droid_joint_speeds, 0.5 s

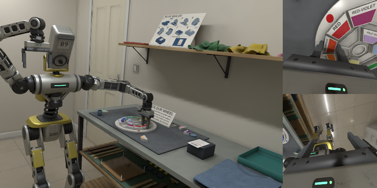R joints -8 144 54 96 -28 108 -132, 283 -189 450, 0 0 -100, 0 -100 0, 110. L joints 41 81 -44 88 -97 86 -87, 390 515 44, 1 0 -100, -100 2 -1, 42. Torso joints 384. Base. Camera 1523 -562 598, -73 65 -20, 65 76 9

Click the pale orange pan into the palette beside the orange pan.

[0.00, 0.00, 0.00, 0.00, 0.00, 0.00, 0.00, 0.00, 0.01, -0.01, 0.00, -0.02, 0.00, 0.02, -0.01, 0.58, 0.000, 0.000, 0.000, 0.000]
